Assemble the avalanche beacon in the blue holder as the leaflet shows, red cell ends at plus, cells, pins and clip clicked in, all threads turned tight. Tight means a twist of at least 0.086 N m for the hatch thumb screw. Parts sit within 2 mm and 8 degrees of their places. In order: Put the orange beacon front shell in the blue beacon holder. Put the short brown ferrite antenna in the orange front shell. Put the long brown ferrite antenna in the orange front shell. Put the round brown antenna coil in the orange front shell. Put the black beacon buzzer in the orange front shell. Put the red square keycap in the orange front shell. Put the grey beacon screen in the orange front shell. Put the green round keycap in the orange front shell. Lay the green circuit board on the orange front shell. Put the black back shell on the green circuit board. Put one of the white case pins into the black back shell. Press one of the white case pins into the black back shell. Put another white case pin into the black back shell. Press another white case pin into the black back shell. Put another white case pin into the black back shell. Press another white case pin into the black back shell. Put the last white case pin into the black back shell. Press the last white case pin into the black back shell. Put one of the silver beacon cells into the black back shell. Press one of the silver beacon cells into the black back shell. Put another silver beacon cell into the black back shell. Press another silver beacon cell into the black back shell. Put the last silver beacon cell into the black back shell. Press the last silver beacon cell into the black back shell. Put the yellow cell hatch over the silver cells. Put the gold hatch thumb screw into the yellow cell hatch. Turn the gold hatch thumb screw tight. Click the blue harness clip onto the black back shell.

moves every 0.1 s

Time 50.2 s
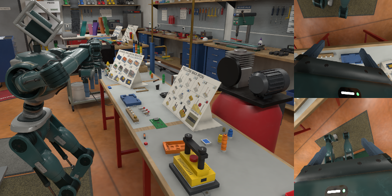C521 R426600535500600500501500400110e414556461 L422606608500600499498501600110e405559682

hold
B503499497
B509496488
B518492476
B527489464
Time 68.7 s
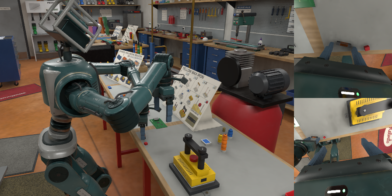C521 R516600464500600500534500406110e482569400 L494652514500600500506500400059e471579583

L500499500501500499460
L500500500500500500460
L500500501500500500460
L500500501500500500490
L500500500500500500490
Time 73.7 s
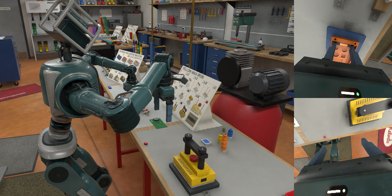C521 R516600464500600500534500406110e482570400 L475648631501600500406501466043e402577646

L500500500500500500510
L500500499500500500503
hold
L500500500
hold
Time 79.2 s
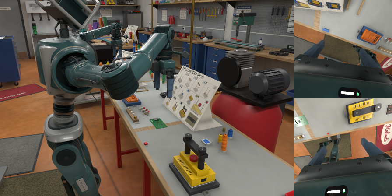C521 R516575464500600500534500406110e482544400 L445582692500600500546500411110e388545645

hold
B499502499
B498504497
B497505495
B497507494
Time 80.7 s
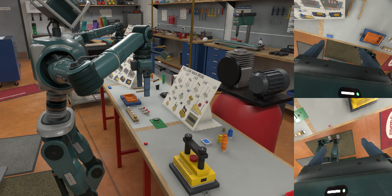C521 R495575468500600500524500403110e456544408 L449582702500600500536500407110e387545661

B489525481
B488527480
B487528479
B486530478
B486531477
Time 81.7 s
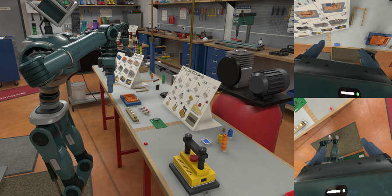C521 R462575480500600500506500400110e413544428 L459582719500600500519500402110e390545690

B484537472
B483537472
B483538471
B483539471
B482539470
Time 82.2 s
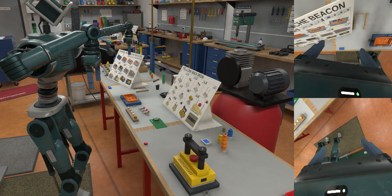C521 R442575491500600500495500400110e389544444 L466582729500600500508500400110e395545707

B482540470
B482540470
B482541469
B482541469
B482541469
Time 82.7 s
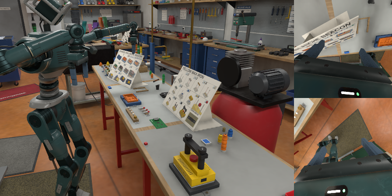C521 R423575505500600500483500401110e365544464 L475582738500600500496500400110e401545725

B482540469
B482541469
B482540470
B482540470
B482540470
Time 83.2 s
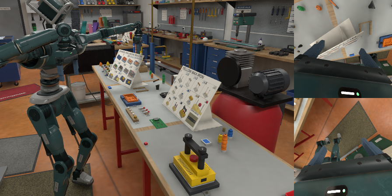C521 R406575521500600500472500404110e343544487 L484582746500600500484500401110e410545741

B482540469
B482539470
B483539471
B483538471
B483537472
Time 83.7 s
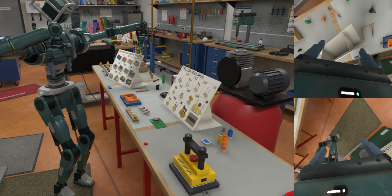C521 R391575538500600500461500408110e325544512 L495582753500600500473500404110e421545757

B483536473
B484536473
B485535473
B485534474
B485532475
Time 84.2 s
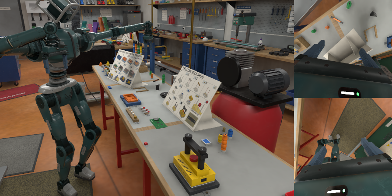C521 R380575555500600500452500412110e311544536 L505582758500600500463500407110e431545769

B486531476
B486531477
B486529478
B487528479
B488527480
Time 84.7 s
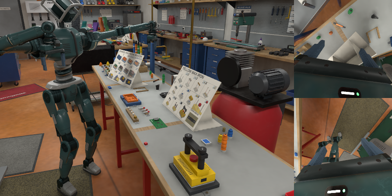C521 R371575569500600500444500417110e301544557 L513582761500600500456500410110e441545779

B489525481
B489523482
B490522483
B491520485
B491518486
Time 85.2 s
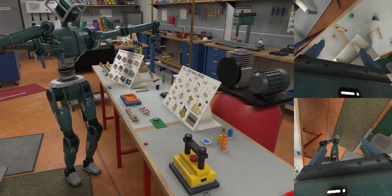C521 R366575581500600500439500421110e294544574 L520582763500600500450500413110e450545786

B492517487
B493516488
B494514489
B494512491
B495510492
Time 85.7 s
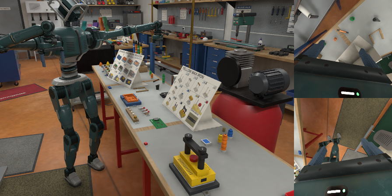C521 R363575589500600500436500423110e291544585 L525582764500600500446500416110e456545790

B496509493
B497507495
B497505497
B498503498
hold
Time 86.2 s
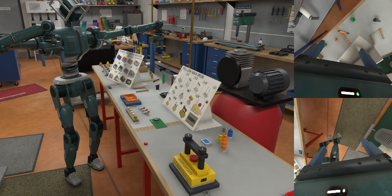C521 R362575592500600500435500424110e290544590 L526582765500600500445500416110e458545792

hold
hold
L499507499500499500500
L497516499
L496528499500498500500
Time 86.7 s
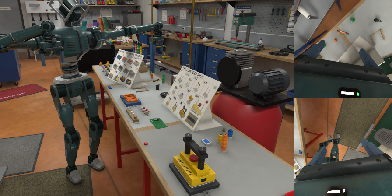C521 R362575591500600500435500424110e290544590 L525587764500600500446500416110e457546793

L497538499500498500500
L498543499
L498546500
L499548500500499500500
L499549500
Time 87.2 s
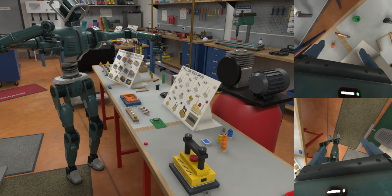C521 R362575592500600500435500424110e290544590 L525612764500600501448500414110e456551795

L499549500
L499551500
L500551501
L500548501e508507488
L500541500
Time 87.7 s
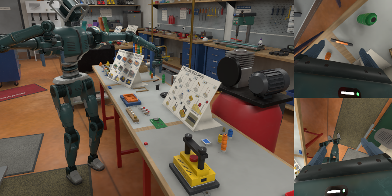C521 R362575592500600500435500424110e290544590 L525640764500600501448500414110e460555790

L500530500
L499519500
L500509500
L500503500
hold
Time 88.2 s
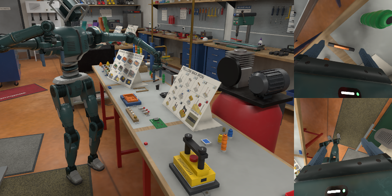C521 R362575592500600500435500424110e290544590 L524647764500600500448500414110e461558787

hold
hold
hold
L500502501499502500500
L500505502499503500500
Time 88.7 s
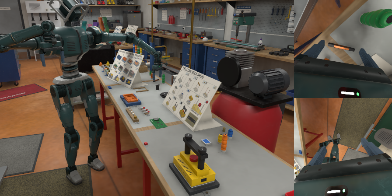C521 R362575591500600500435500424110e290544590 L525648764500600500447500415110e461558787

L500508502500502500500
L500510500
L500509500
L500506500
L499503500
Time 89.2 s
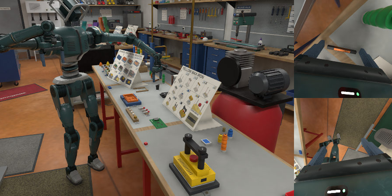C521 R362575592500600500435500424110e290544590 L525652764500600500446500416110e462560785

L500501500
hold
L500500500500500500460
L500500500500500500460
L500500500500500500460
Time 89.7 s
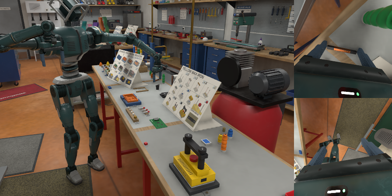C521 R362575592500600500435500424110e290544590 L525652764500600500446500416096e462560785

L500500500500500500460
L500500500500500500490
L500500500500500500490
L500500500500500500490
hold
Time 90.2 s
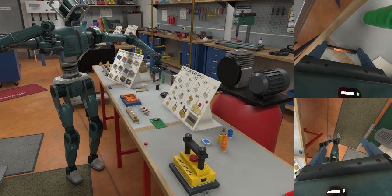C521 R362575592500600500435500424110e290544590 L525652764500600500446500416095e462560785

hold
hold
hold
L500491500
L500480500
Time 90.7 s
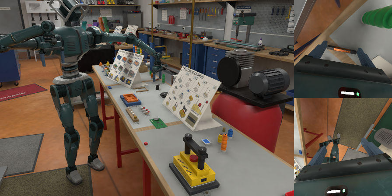C521 R362575592500600500435500424110e290544590 L525649764500600500446500416095e462559786

L500465499
L500452498
L499445495
L497441492500498501500
L495441487500497501500
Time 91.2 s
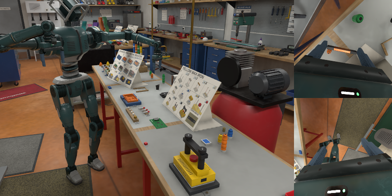C521 R362575592500600500435500424110e290544590 L523621762500600499447500415095e457553794

L492444480500496500500
L487459466501493500500
L481474453501490501500e506491490
L478488444500488501500e509492486
L476497441500488500500e512492481
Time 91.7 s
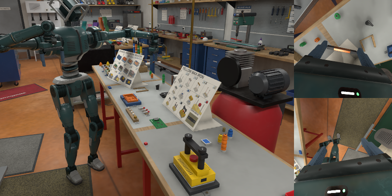C521 R362575591500600500435500424110e290544590 L514605739500600500462500407095e458549792

L475500441500488500500
L475499441499487500500
L475501441499487500500
L476500440500488500500
L476500441500488500500
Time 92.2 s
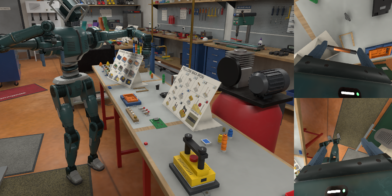C521 R362575592500600500435500424110e290544590 L500605706500600501485501401095e466545776

L476500441499487500500e512491458
L475500442499487500500
L476499442500487500500
L475500440500488500500
L476501440499488499500
